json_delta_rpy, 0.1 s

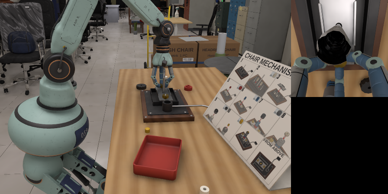R 369 182 911, 1 -7 -100, -94 34 -4, 21, tips 0 -19 147, 17 9 146, -16 9 145. Base. Camera 454 -907 1304, -14 91 -39, 99 15 0

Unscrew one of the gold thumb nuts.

{"arm": {"rotation": {"roll": 0.1, "pitch": 1.0, "yaw": 12.2}, "grip": 0.04}}
